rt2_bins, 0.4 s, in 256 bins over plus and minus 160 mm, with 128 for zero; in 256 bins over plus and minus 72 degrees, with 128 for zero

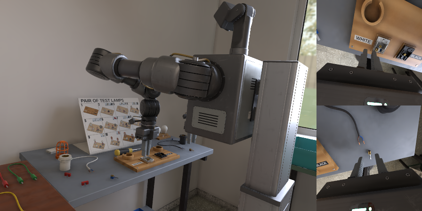R 373 -265 59, 0 0 -100, -7 -100 0, 34. L 368 115 66, 1 0 -100, 8 -100 0, 13. Base. Camera -284 787 403, 66 -74 -12, -73 -67 9

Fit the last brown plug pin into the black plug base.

0 128 128 115 128 128 128 177 125 195 140 128 128 147 225 128 128 128
